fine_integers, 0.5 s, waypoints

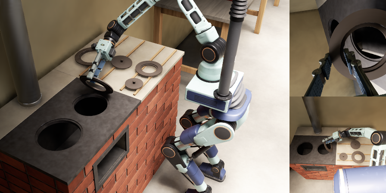R 487 392 943, -5 87 -49, 3 -49 -87, 34. Base. Camera -368 1513 1923, 36 -70 -62, -88 -47 1
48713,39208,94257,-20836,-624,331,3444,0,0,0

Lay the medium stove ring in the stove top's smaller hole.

48382,46202,87950,-26853,-840,24,0,-14,18,-1
